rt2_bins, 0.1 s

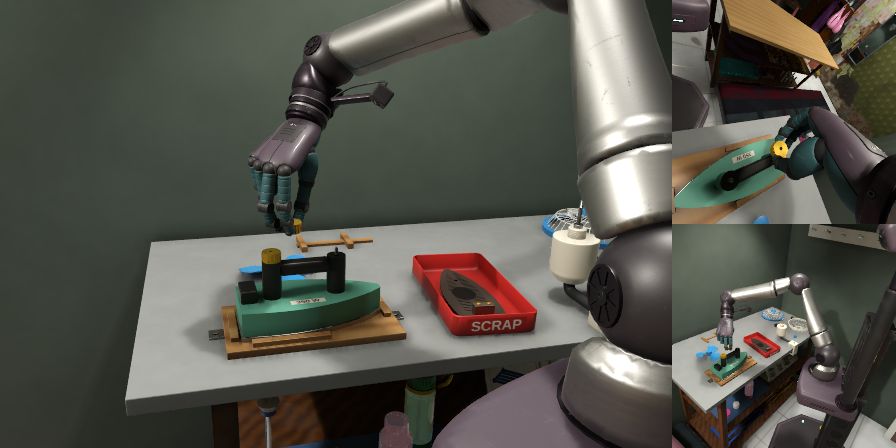R 529 76 174, 2 1 -100, -43 90 0, 16, tips 14 29 124, 24 61 126, 6 60 124, -10 43 56, -22 42 51. Base. Camera -133 435 426, 79 -52 -32, -54 -84 1

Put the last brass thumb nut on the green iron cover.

0 127 116 128 127 129 164 250 128 128 128 128 128 128 128 128 128 128 128 128 128 128 128 128 128 128
